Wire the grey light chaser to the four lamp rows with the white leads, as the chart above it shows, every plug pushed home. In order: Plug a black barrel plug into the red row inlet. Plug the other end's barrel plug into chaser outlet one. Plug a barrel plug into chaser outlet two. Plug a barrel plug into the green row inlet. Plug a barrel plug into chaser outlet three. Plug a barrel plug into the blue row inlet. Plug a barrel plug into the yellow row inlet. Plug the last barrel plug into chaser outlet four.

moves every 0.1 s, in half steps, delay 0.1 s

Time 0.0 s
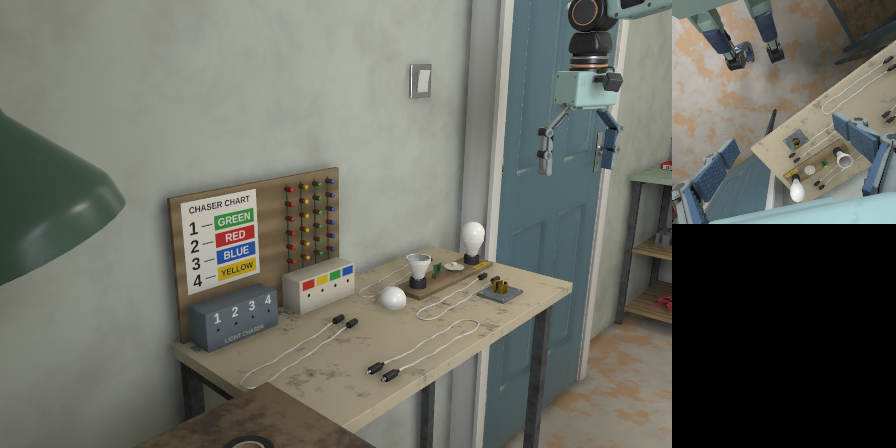C516 R604552512500600500407500463138e661470446

hold
B503501503
B511505510
B522511519
B533517528
B542521537
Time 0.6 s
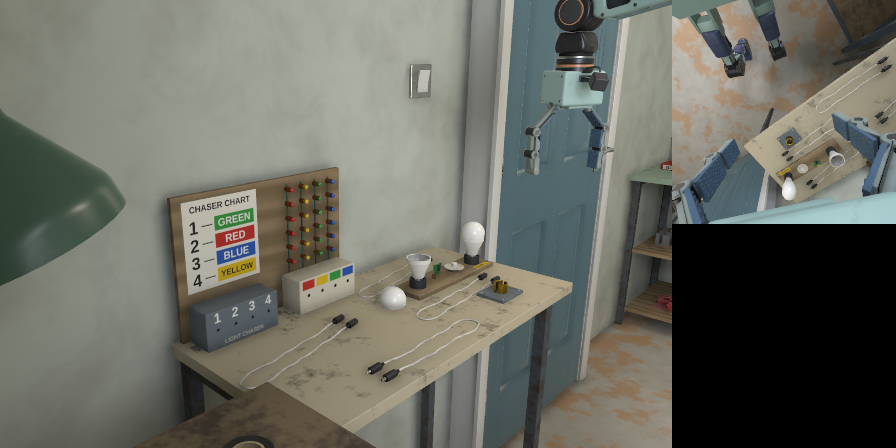C516 R596551514500600500409500459138e657470449

B548525543
B553528548
B556529550
B557529551
B555529549
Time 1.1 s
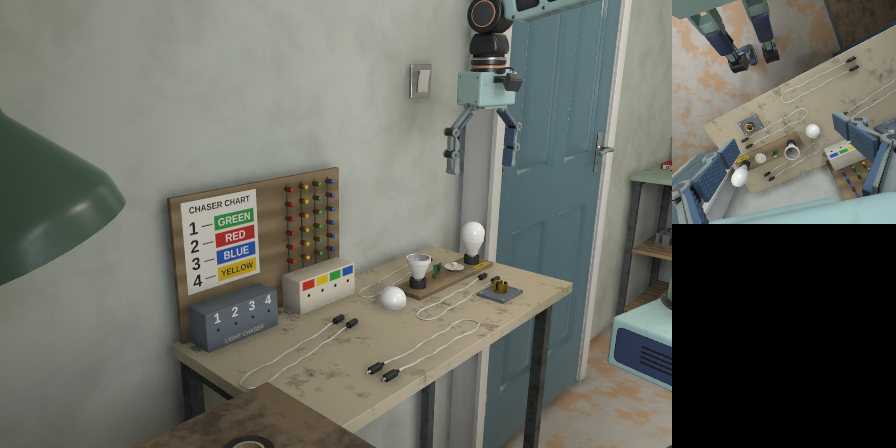C516 R557552520500600500417500444138e630470465

B550527546
B544523541
B538519534
B529514526
B519509517
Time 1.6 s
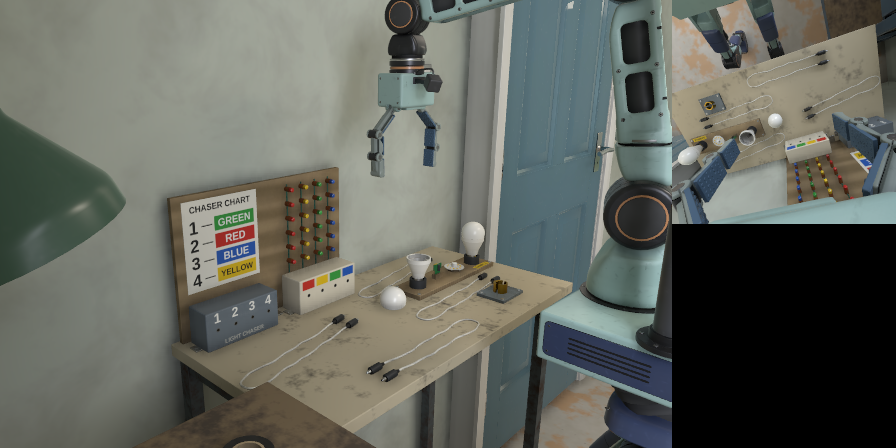C516 R522552518500600500427500432138e601470476

hold
hold
hold
hold
hold
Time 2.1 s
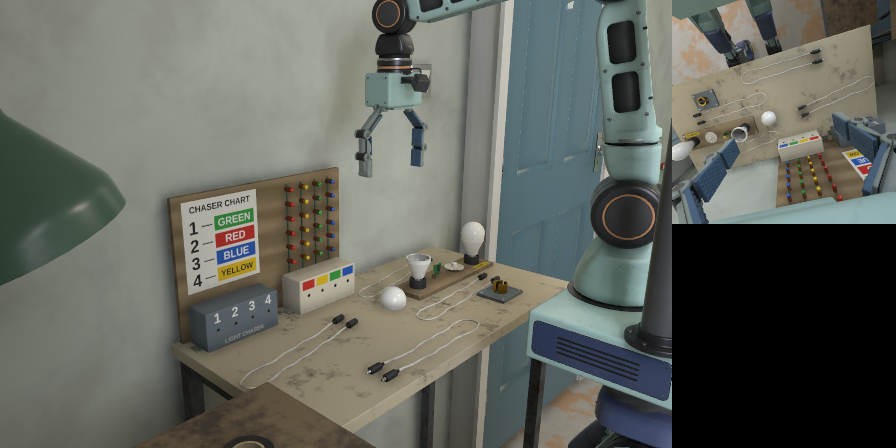C516 R519551518500600500428500430138e596470478

hold
hold
R491518500502508501460
R479540501502520501460
R466562502503534504460
R456578504506548505460
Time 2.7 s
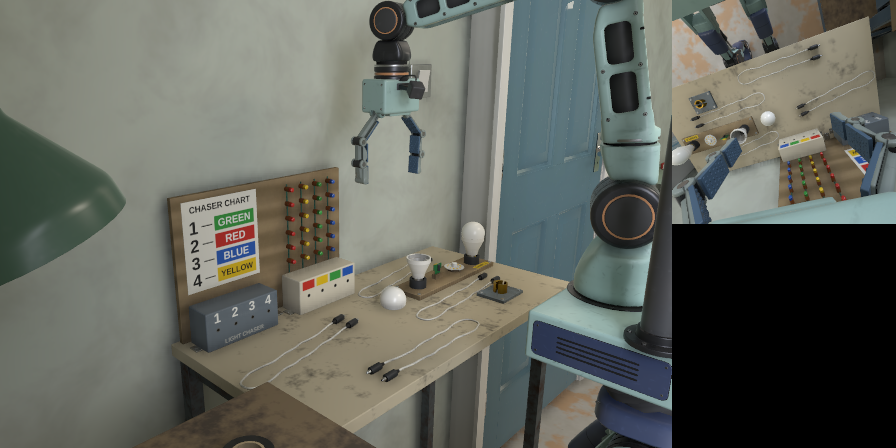C516 R515557518499600501421500438123e592471479

R450590503509564504460
R445600503509576504460
R443604504512582503460
R446602506513584502460
R445604503513582502466
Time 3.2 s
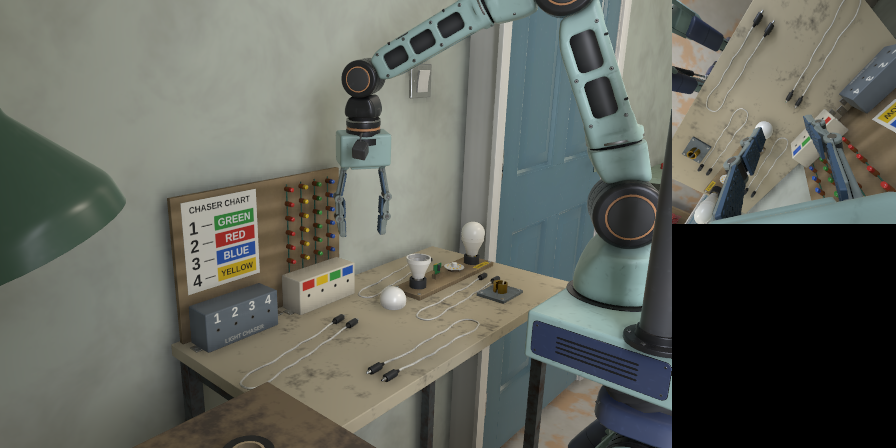C516 R503581519500600509400501492058e577475482

R449604505513578500500
R458592504510564498500
R467580504507546499500
R480562506504528500500
R491546505502516501500
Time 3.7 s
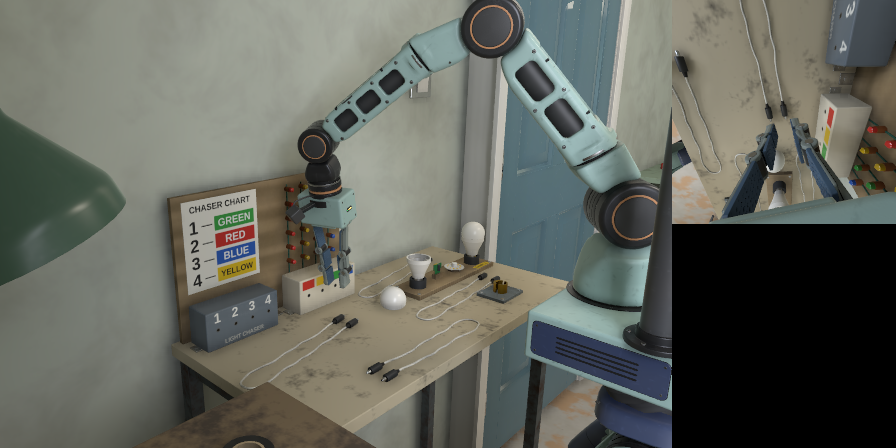C516 R491607520511598515416501554024e552490482

R498522504
hold
R500500500
hold
hold
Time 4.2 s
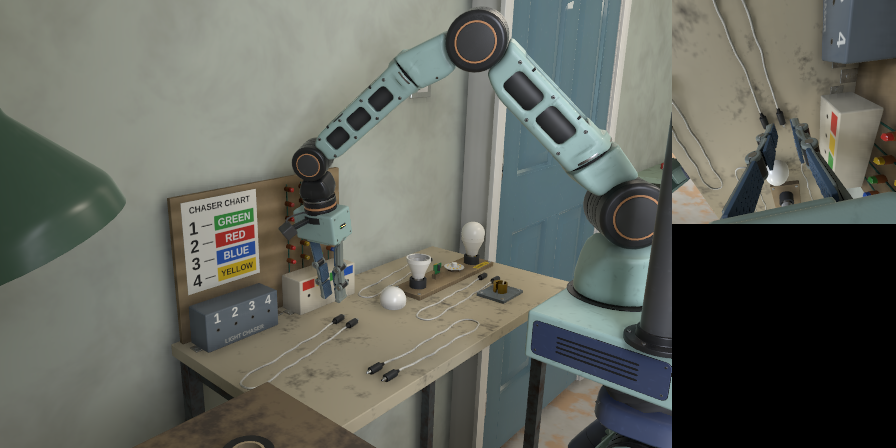C516 R490613520511598515420500560024e548493482

hold
R505524503
R509550504
R507558503502498501500
R504550500
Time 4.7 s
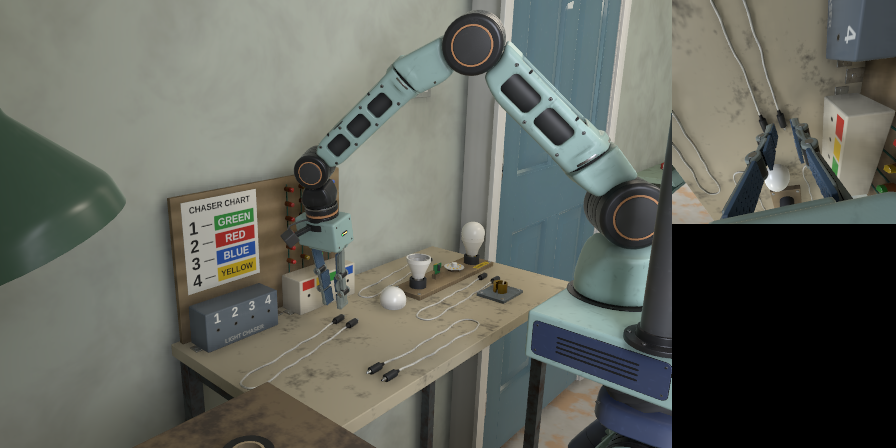C516 R491620521511598515420500560024e545496483

R503532499
R500518500
R500508500
R500504500500500500476
hold
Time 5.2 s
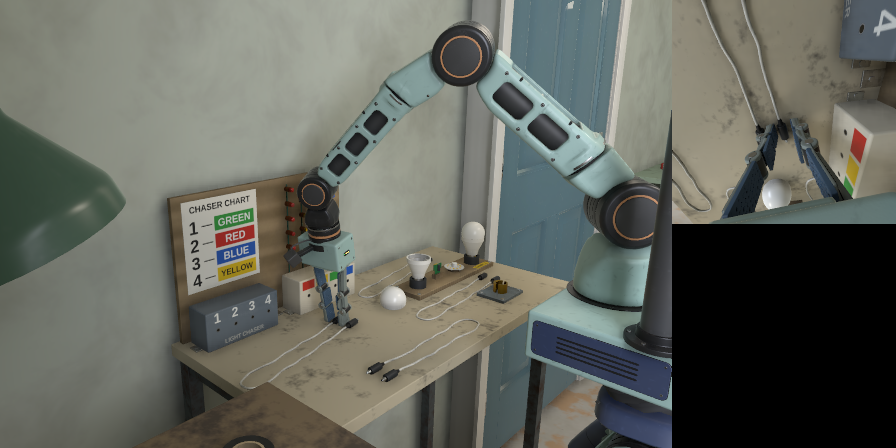C516 R491626521511598516419499559024e543498483

hold
hold
hold
hold
R500496500
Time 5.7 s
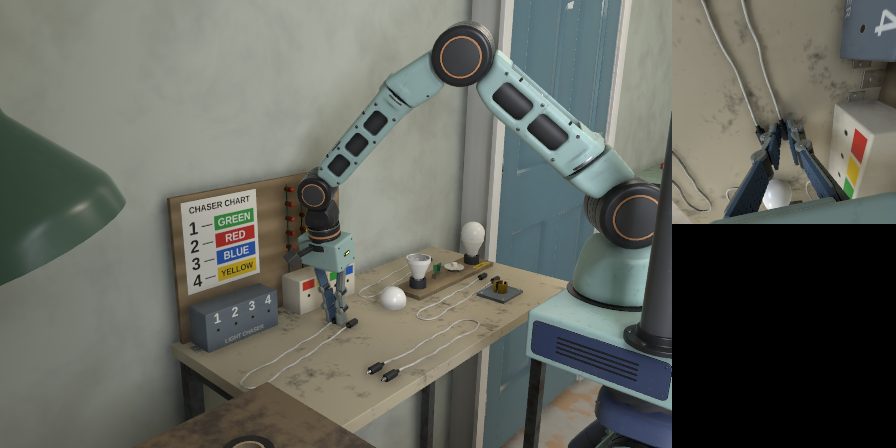C516 R491627521511598516419500559012e542498483

R499482502
R501466503500494500500
R500460504500472500500
R499464506499448497500
R498466508499434497500
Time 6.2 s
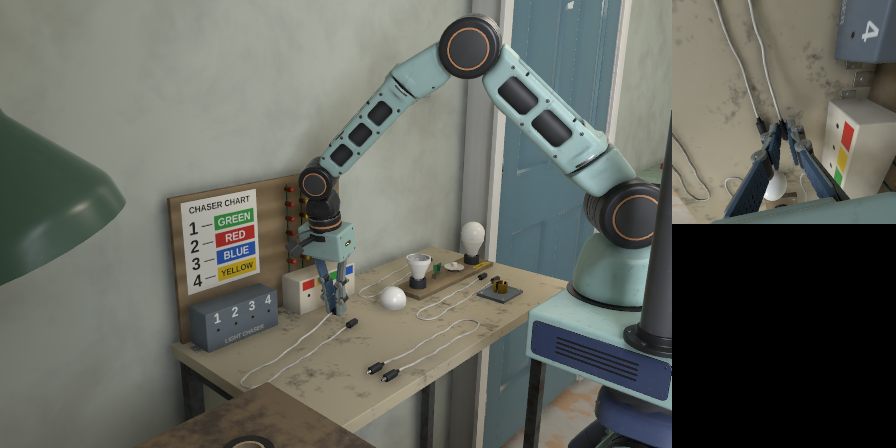C516 R491620522508598517411499546012e548493483

R499468511500428500500
R499470511500422500500
R493474510500422500500
R483490508499424497500
R474504503499424497500
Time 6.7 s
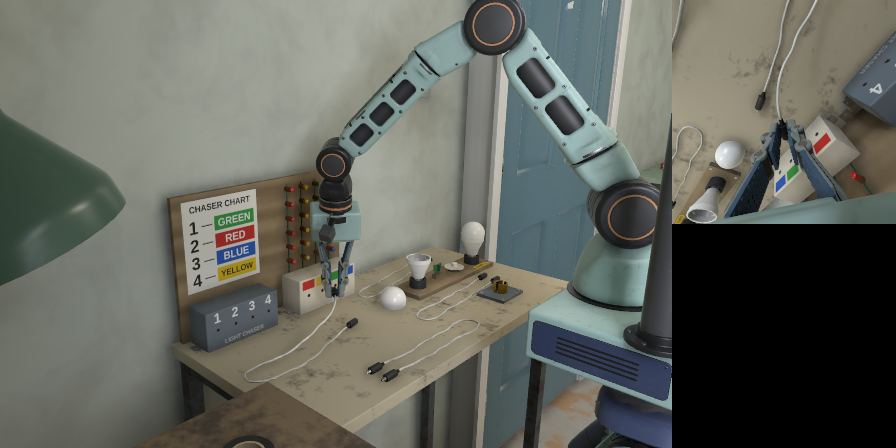C516 R490612524497598519401500485012e556487487

R476516504500432500500
R483522508499444502500
R489524508499462502500
R491524509500476500500
R494516504
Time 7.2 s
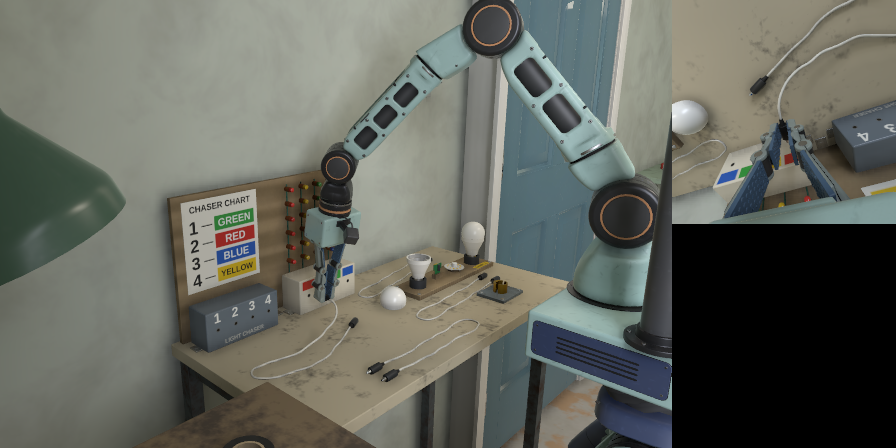C516 R485616526487598514425500434012e557489496

hold
R500500500
hold
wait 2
R499500502500498500500
R497500505
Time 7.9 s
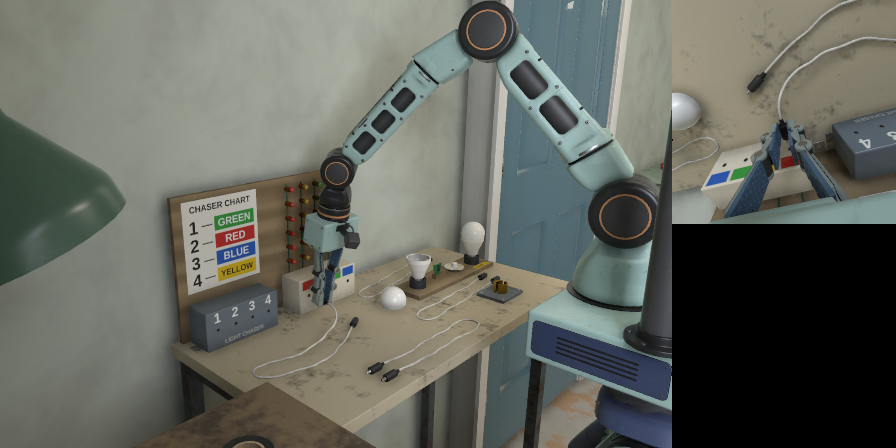C516 R484618526487598514428500431012e556490498

R493500510
R488500512
R488500512
R488500512
R489500510
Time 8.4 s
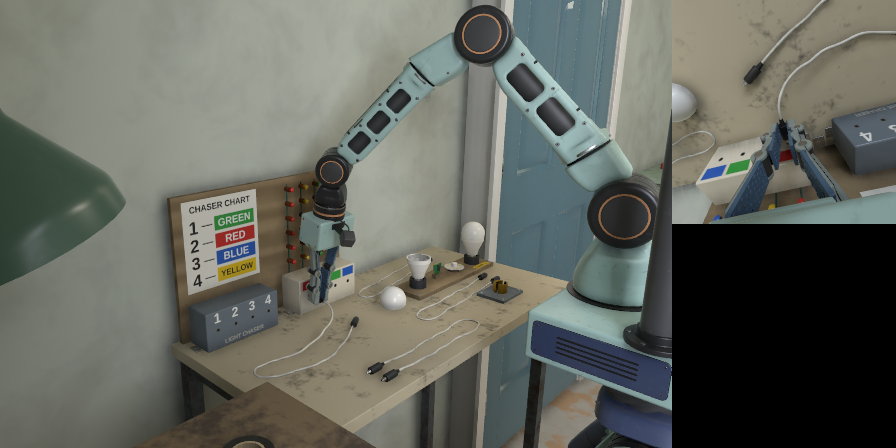C516 R482618529487598514429500430012e555492500

R488500512
R486500516
R482500518
R481500522
R481500522
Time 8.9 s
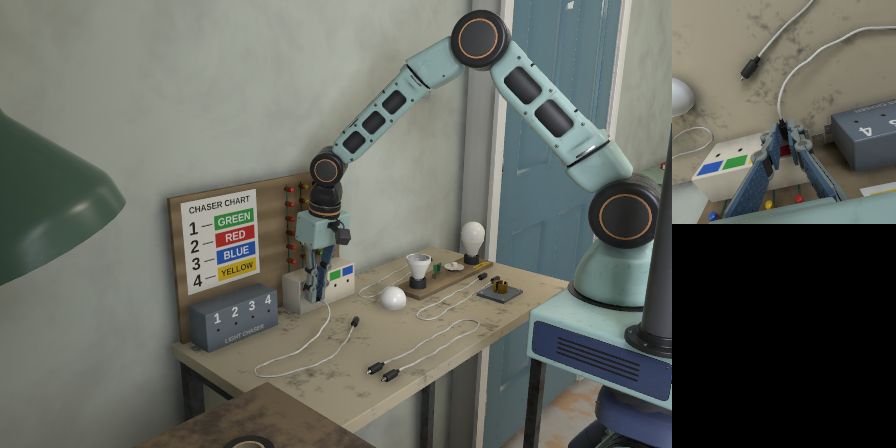C516 R480618531488598513429501430012e553494501

R482500520
R482500518
R492500507
R503500499
R504500497
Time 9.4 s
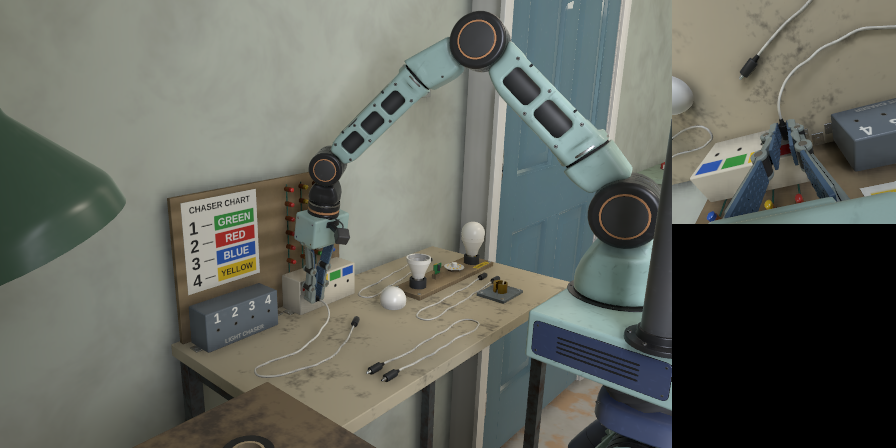C516 R480618531487598513429500430012e554493501

hold
hold
R503498499500500500512
hold
hold
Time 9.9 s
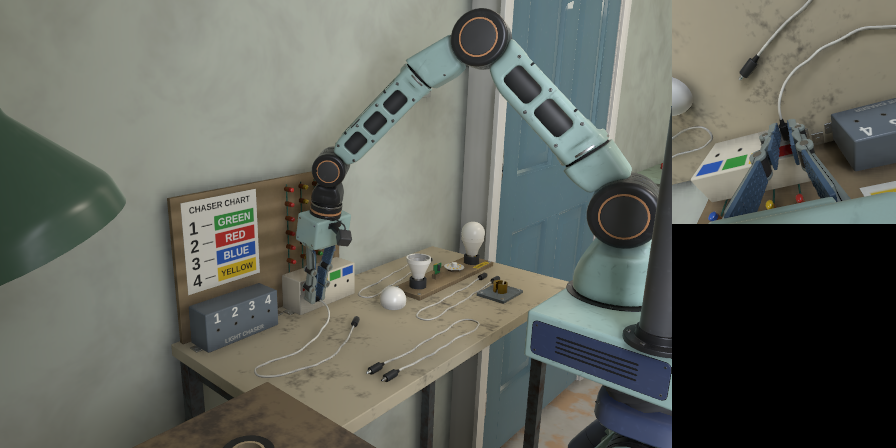C516 R481618531487598514429500430019e554493500

hold
R504494497
R511480492500502500500
R519474483500516500500
R529480476500536500500
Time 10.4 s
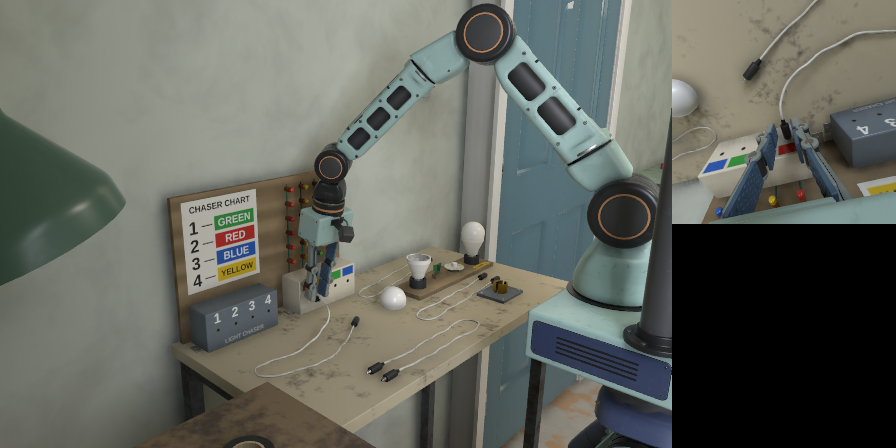C516 R482615529487598514427500432025e556491499

R533490473500554500500
R534496474500564500500
R534498474500570500500
R534498474500572500500
R533500476500566500500
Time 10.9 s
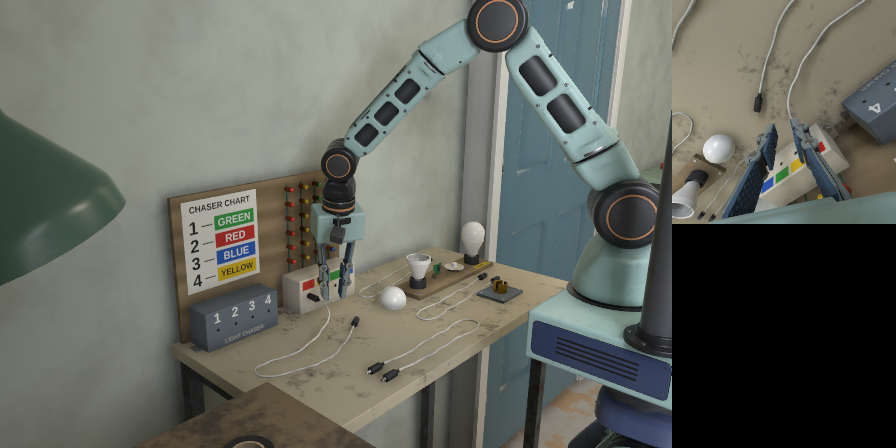C516 R492613522497598519401499487025e557486485

R531500477500558500500
R527502480499546497500
R522502482498534499500
R516502490500522500500
hold
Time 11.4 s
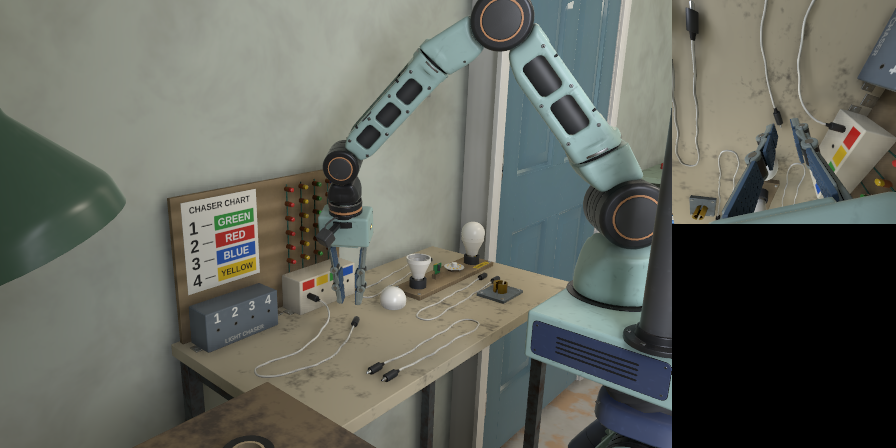C516 R499613517504598518403500525025e556486480

hold
R500502500
hold
hold
R505526503500496500500
R511550505500494500500
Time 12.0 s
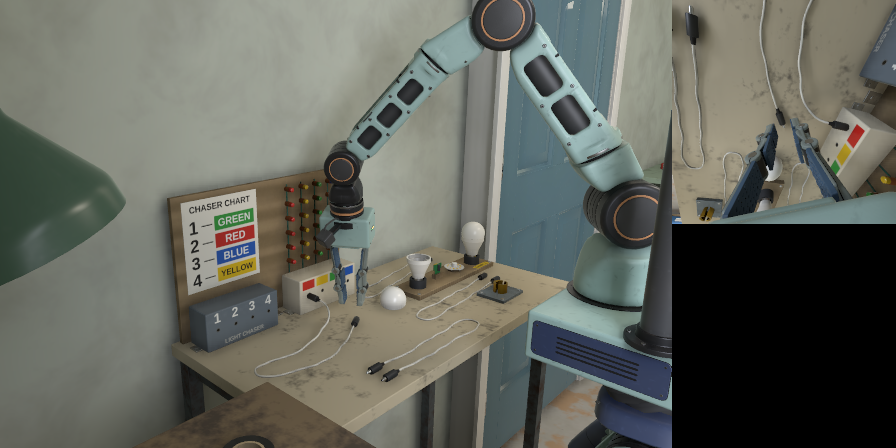C516 R499614517505598519404500527024e556486480

R509556504498496499500
R504546502500496500500
R502532501500498500500
R501516498
R500506500
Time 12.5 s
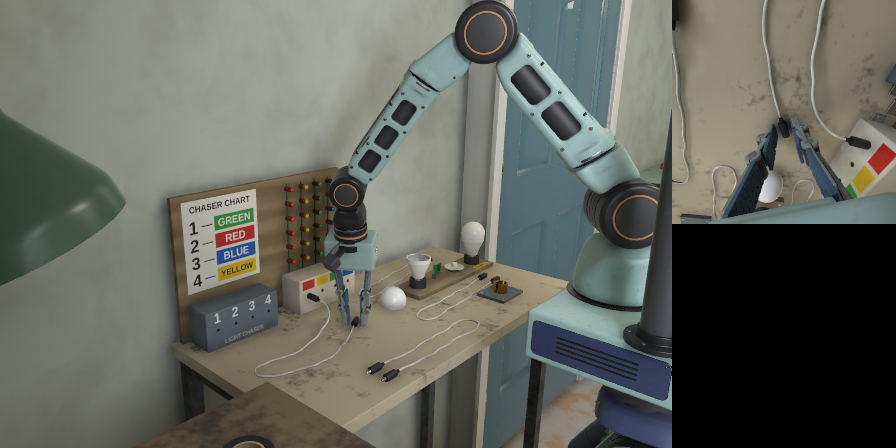C516 R501626517505598518403500523025e550490481

R500504500500500500475
hold
hold
hold
hold
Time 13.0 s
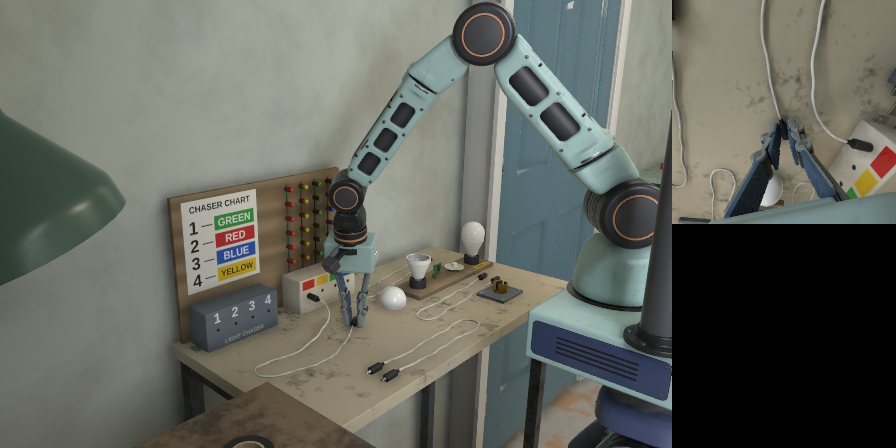C516 R501627517505598518403500523013e550491482

hold
R501498498
R495482496500498500500
R484462492500496500500
R462452482500484500500
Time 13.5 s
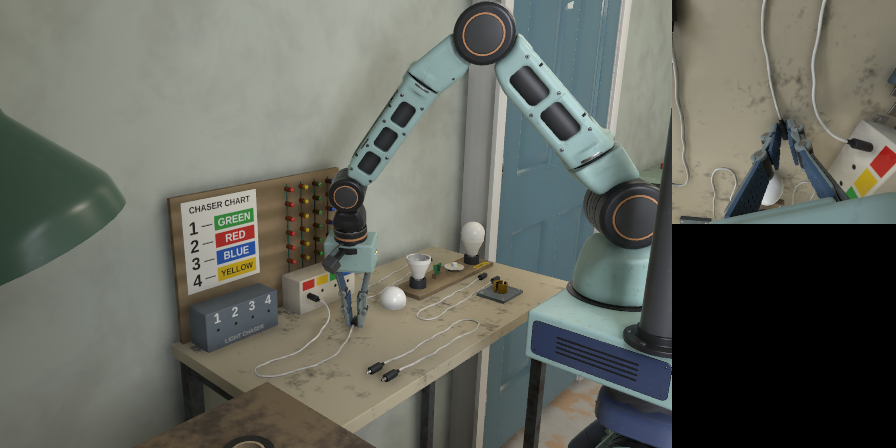C516 R501625517504598518403500523012e551490481

R440450467500470500500e510492498
R422456454500456500500
R411464445500444500500
R407480434500438500500
R408490428500436500500
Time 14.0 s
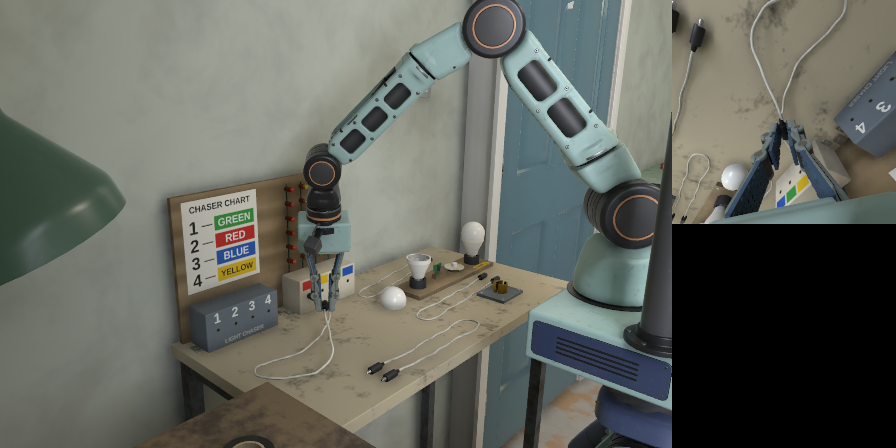C516 R484613507499598519401500490012e552489480

R404498432499436502500
R400504444499440502500
R408512470499452502500
R423520494499464502500
R447528510499478502500
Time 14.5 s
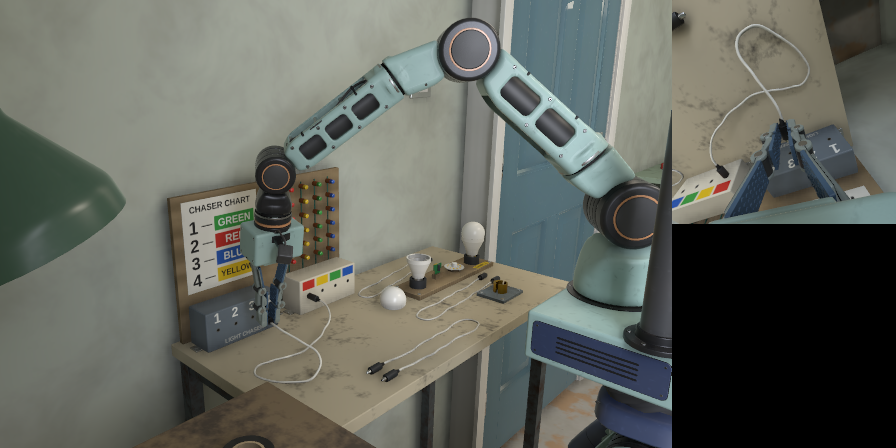C516 R458613491489598515421501439012e541499480

R471532515499488502500
R489520510
hold
hold
R500500500
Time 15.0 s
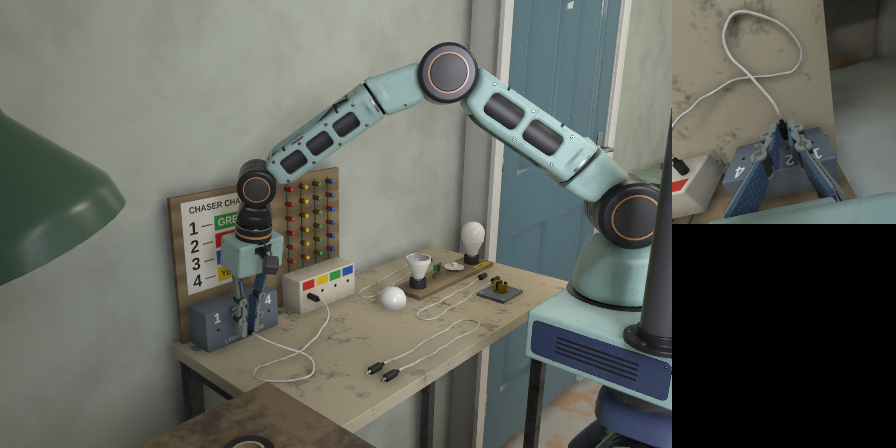C516 R450618493487598513429500430012e536506483

hold
hold
hold
hold
hold
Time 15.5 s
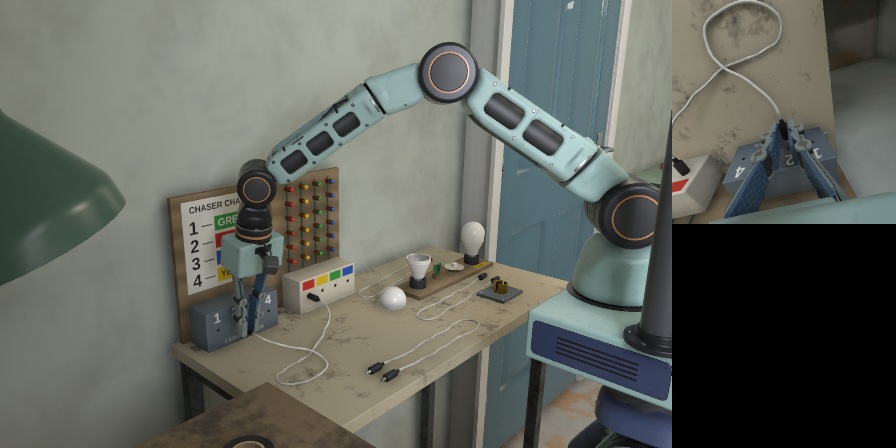C516 R450618493487598513428500430012e536506483

hold
hold
hold
hold
R497500507
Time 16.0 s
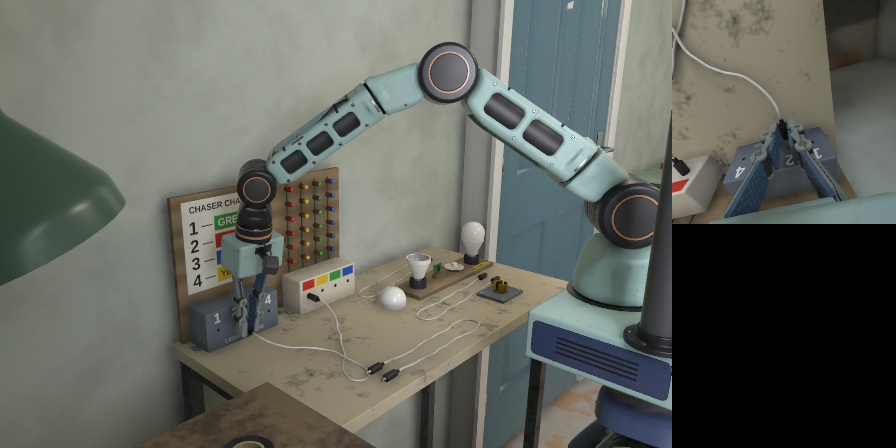C516 R450618493487598513428500430012e536506483

R490500515502500501500
R489502515
R490502511
R490500511
R488498512
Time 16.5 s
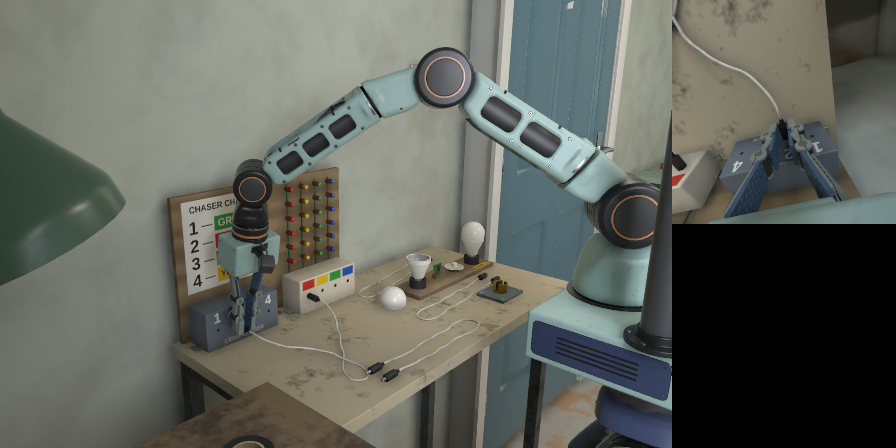C516 R448619496487598514428500430012e535508484

R483498516
R480500519
R479500521
R477500525
R477500525
